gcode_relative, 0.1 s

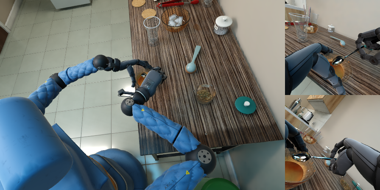R 655 -15 109, 68 0 -74, 74 1 68, 0, tips 17 35 107, 24 51 109, 6 44 65, -13 42 58. L 640 82 48, 0 -77 -64, -100 0 -1, 96, tips 18 29 111, 29 -107 123, 6 -105 125, -17 -101 121. Camera 345 -272 741, 27 37 -89, 64 -76 -13

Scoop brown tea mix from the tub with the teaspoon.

T1 G91 G1 X0.4 Y1.6 Z3.6 A-1.7 B-3.0 C1.6 S0.0
